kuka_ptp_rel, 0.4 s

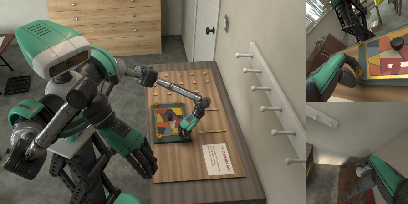R joints 120 43 -66 65 -103 106 -161, 508 -306 690, 0 0 -100, 100 0 0, 96, tips 15 -12 123, 21 106 124, 4 106 125, -13 107 122, -28 104 102. L joints 35 47 -38 60 87 -100 -127, 393 377 63, 0 1 -100, 59 81 1, 19, tips 16 -28 124, 24 -64 125, 6 -62 124, -10 -43 55, -22 -42 51. Torso joints 440. Base. Camera 797 -716 1319, -36 66 -66, 89 45 -4

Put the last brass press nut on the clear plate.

R: PTP_REL {A1 -0.24, A2 0.21, A3 0.01, A4 0.36, A5 0.05, A6 -0.12, A7 0.14}
L: PTP_REL {A1 10.71, A2 -1.90, A3 -20.14, A4 0.69, A5 -7.06, A6 -5.92, A7 -28.80}
L: GRIP(4.3)
L: SET_thumb({thumb_x -0.7, thumb_y -1.0, thumb_z 0.3})
L: SET_middle({middle_x 0.0, middle_y -0.2, middle_z 1.4})
SET_torso({t1 1.6})
